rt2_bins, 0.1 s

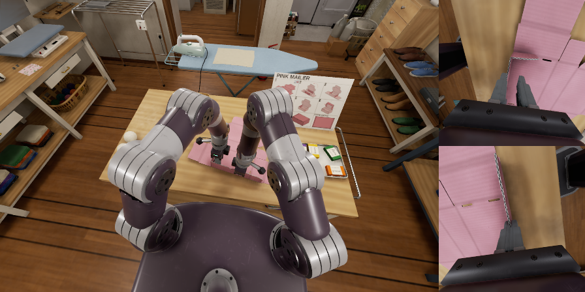R 376 -43 57, 6 2 -100, -98 21 -5, 2. L 409 65 104, -4 0 -100, 98 -19 -4, 24. Base. Camera 11 11 849, 53 7 -84, 13 -99 0

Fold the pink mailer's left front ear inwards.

0 128 128 128 128 128 128 254 128 128 128 128 128 128 191 128 128 128
